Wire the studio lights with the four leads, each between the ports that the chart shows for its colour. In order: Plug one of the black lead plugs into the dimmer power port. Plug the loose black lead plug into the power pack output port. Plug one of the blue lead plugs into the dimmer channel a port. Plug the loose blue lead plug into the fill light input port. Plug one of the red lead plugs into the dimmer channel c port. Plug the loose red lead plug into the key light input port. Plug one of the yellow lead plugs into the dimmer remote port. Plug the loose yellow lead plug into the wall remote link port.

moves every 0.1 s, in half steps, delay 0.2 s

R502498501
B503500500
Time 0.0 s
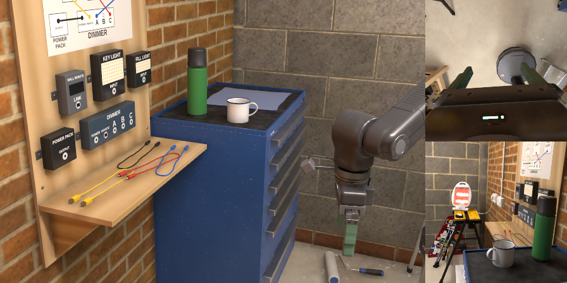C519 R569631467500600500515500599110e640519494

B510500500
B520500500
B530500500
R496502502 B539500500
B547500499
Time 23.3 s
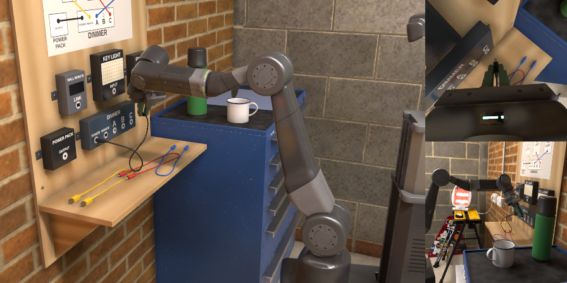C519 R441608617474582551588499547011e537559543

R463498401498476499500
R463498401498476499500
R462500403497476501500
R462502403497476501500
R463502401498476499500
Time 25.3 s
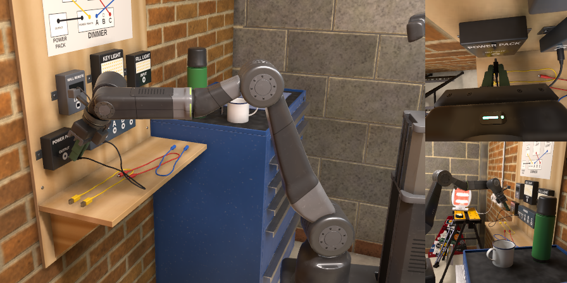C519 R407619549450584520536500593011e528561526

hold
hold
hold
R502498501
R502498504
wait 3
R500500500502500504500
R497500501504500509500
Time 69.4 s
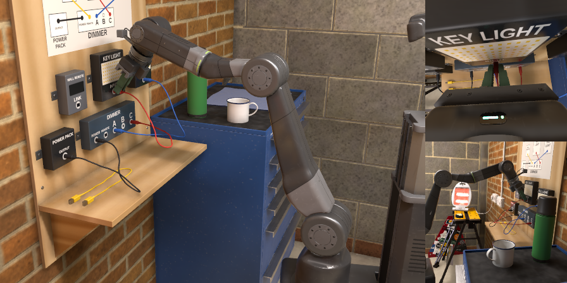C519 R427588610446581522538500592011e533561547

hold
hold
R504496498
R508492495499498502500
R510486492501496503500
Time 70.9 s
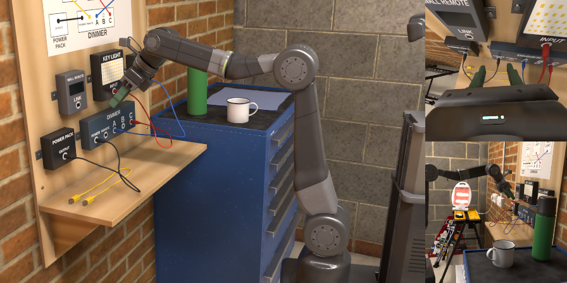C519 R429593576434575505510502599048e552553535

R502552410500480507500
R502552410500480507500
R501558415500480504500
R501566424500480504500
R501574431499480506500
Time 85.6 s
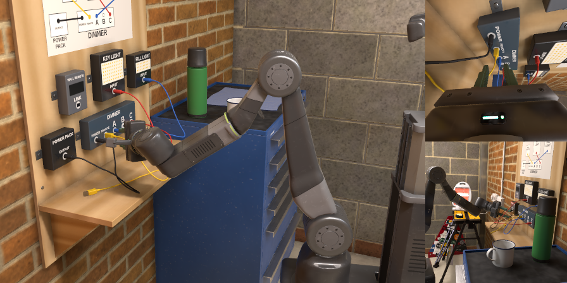C519 R433616582447529580492405530033e543555531

R503494479466490491500
R503494479466490491500
R503492479466490491500
R504492477466490491500
R504494477466490491500
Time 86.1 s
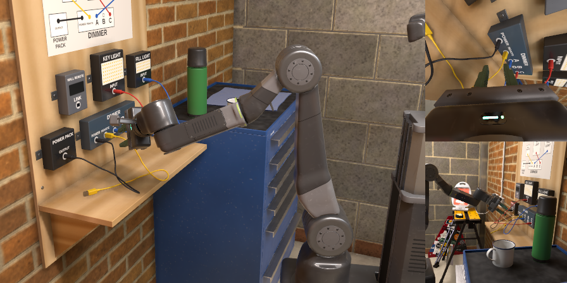C519 R434615577444555562482419555033e552553530

R504494477464490490500
R505492475464490490500
R505492475466490491500
R505490475466490491500
R505490475466490491500
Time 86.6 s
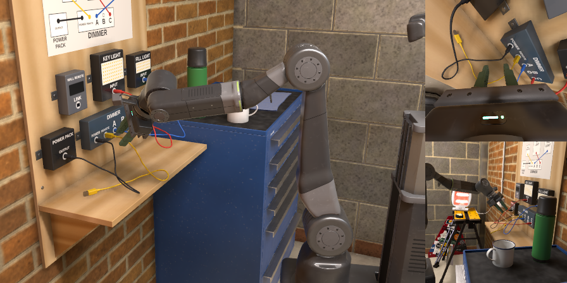C519 R435613571445576534469443576033e555552530

R505490475466490491500
R505490475466490491500
R503492476466490491500
R499496478470490492500
R490506482475492495500
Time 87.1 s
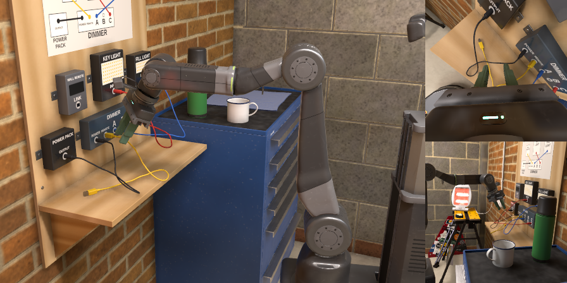C519 R436610564450586502458473587033e552553533

R480518486480494495500
R471530490484496495500
R467536492486496496500
R470534492489496498500
R474528494491498499500
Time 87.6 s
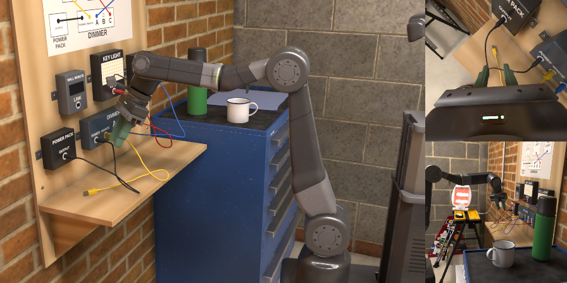C519 R430615560455587481451493587033e541556536

R481520496494498499500
R489512498
R497504498
hold
R503500499498500499500
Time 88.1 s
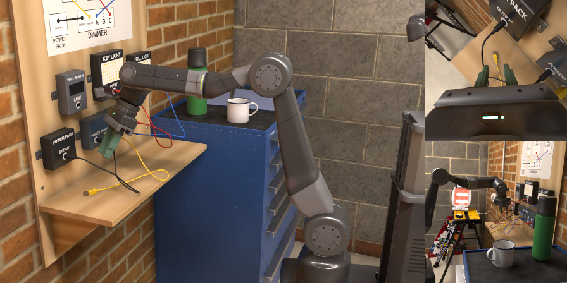C519 R424622559457587475449499586033e535558538

hold
hold
hold
R498506499
R493518496502496501500
R485534494500494500500
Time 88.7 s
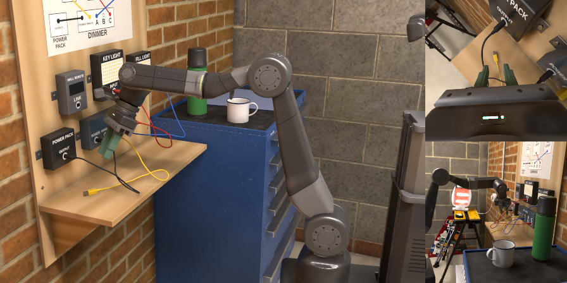C519 R424622559457587475449500586033e535559538

R482544492500492500500
R481550489499492502500
R482550487499494502500
R485548486
R490546485500498500500
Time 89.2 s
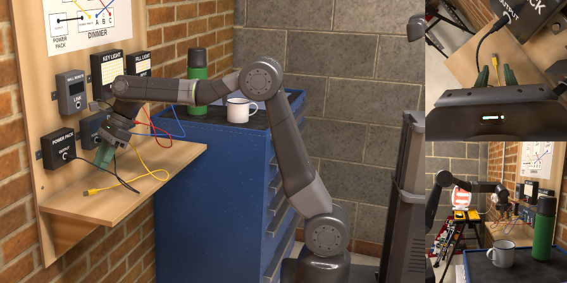C519 R419633557458586472444500583033e528562539

R494540487
R496534491
R499526495
R499514497
hold
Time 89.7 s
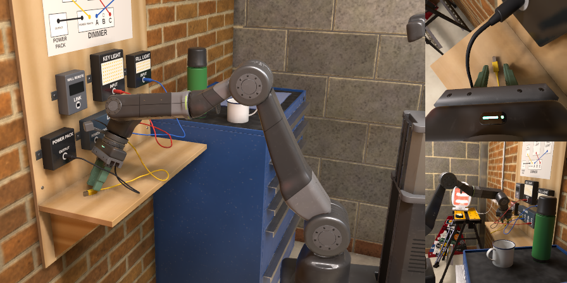C519 R416646553459586471443500582033e523564539

R503500499
R503500499500500500467
hold
hold
hold
hold
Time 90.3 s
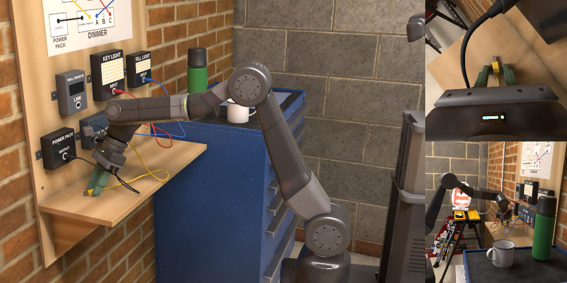C519 R416647553459586471443500582025e523565539

hold
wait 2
R502490501
R503482502
R506470506
R508458510502500501500
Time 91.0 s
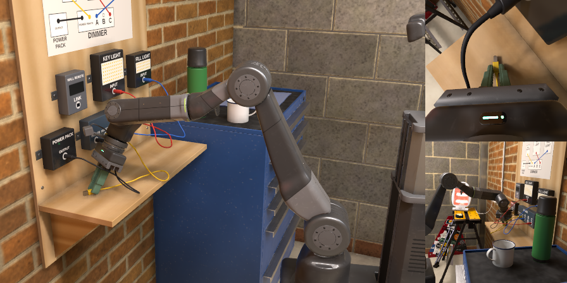C519 R417645554459586471443500582013e524564539

R512448512
R513442513504502500500
R513440513507504500500
R516442512511506502500
R514446511515508502500
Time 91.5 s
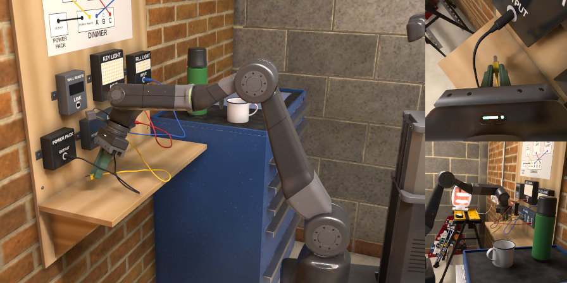C519 R419633557458587474444498583013e529561538

R514448508520508502500
R513458505524510503500
R514464504528514503500
R513470501530514504500
R512472500532514505500
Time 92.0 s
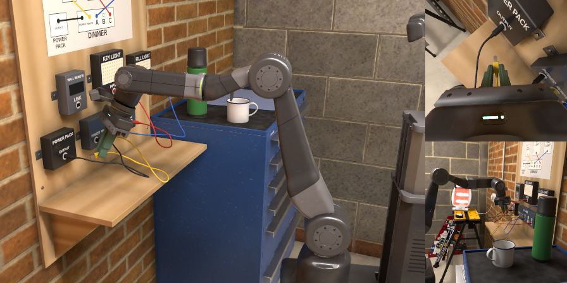C519 R422619559455589494451481585013e538557533

R512474500533514503500
R513474501533514503500
R513472501532516505500
R514470499532516505500
R512472500533514503500
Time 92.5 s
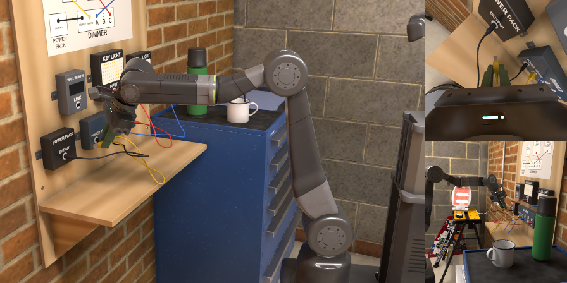C519 R425612560453584527464454581013e544555528

R509470501533514503500
R503470502532516505500
R501468503532516505500
R497468501533514503500
R496468500533514503500
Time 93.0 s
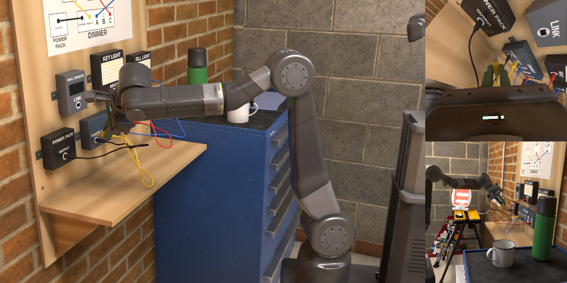C519 R427604560456569558478429567013e543555524

R495468501532514505500
R495468501532514505500
R495468504533516503500
R493472508533516503500
R488476512532514505500
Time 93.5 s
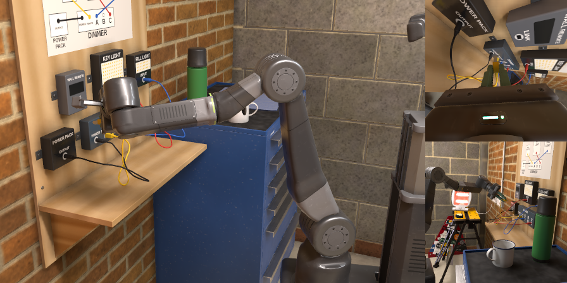C519 R425595560464545581488411544013e535558521

R487478513532514505500
R486482515530514504500
R484486516528512503500
R481490517524512503500
R482492515521510503500
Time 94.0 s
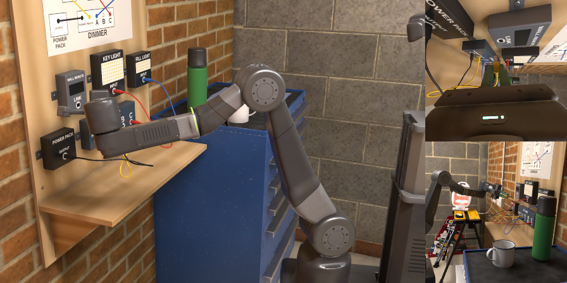C519 R421589563475518595496402517013e523564520

R484496511518508501500
R486498508513506501500
R490500506509504501500
R495498504506502501500
R500498504
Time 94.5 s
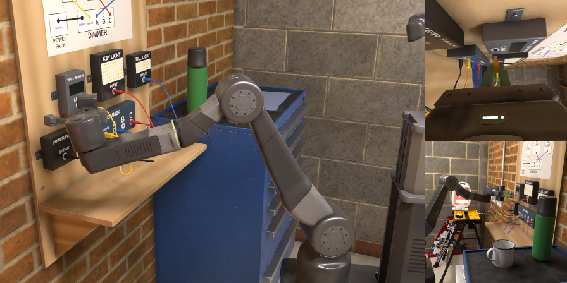C519 R416588566482501598499400501013e514570520

hold
hold
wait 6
R500498500
R497496501502502501500
R494496503
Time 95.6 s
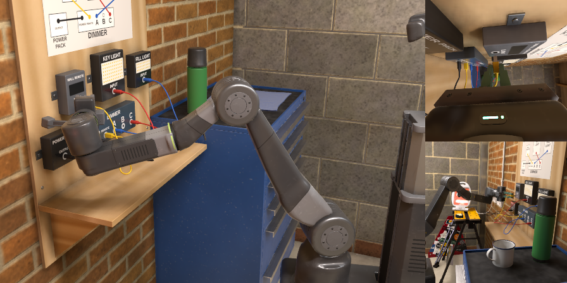C519 R415588566483499599499400499013e513571520

R492498505502502501500
R492498505
R490498506
R490498506
R490498506
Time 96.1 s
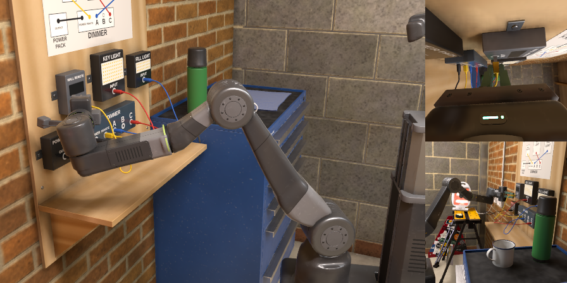C519 R412588567485498599499400498013e510573521

R487498506
R487498506
R484498507
R483498509
R490498506
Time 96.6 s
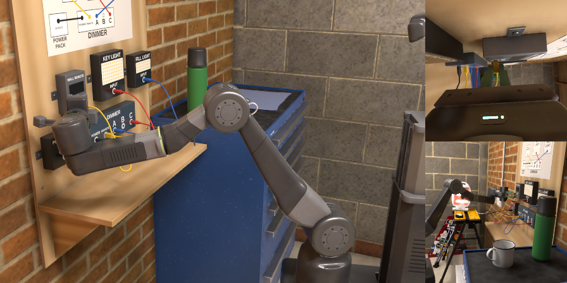C519 R410588568486498599499400498013e507575521

hold
hold
R496498502
R502498501502496501511
hold
R502498501500498500500
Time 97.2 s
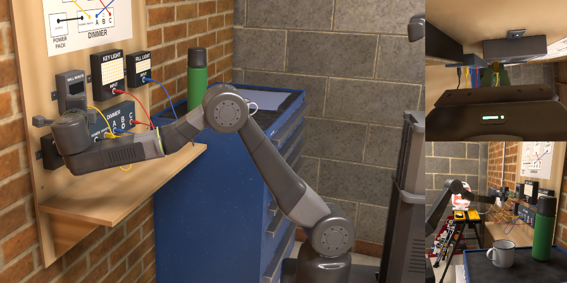C519 R410588568485498599500400498013e507575521

hold
hold
hold
R503498499
R504498493
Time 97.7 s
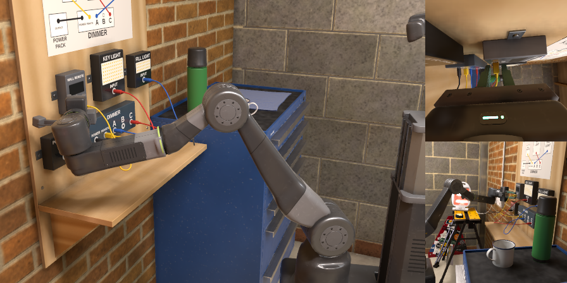C519 R410588568485498599500400498024e508575521

R507498483500500500536
R518492473
R533486464
R554474460
R570464460
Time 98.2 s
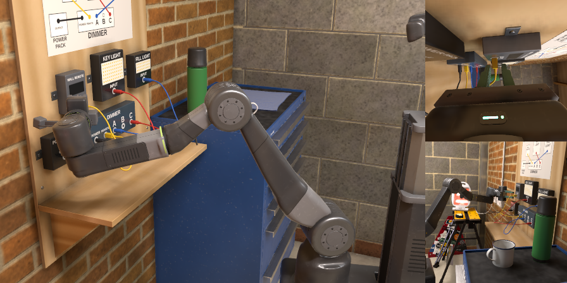C519 R414587562485498599499400497024e511572518

R575462468
R569464473
R552474482
R532484489
R515492495
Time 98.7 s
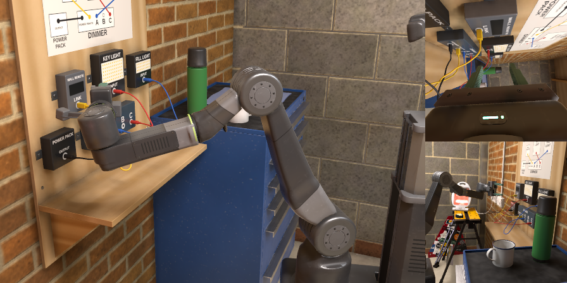C519 R432578553484498599500400497060e527563517

hold
hold
hold
R503498502
hold
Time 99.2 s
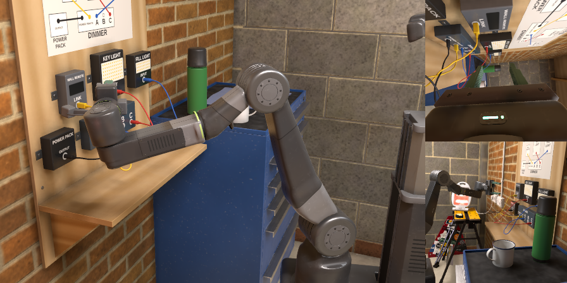C519 R433577553485498599499400498060e528562517

hold
hold
hold
hold
hold
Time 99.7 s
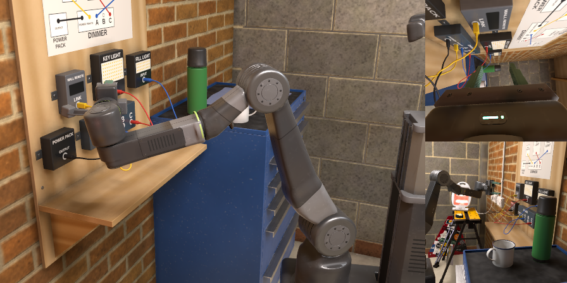C519 R433577553485498599499400498060e528562517

done
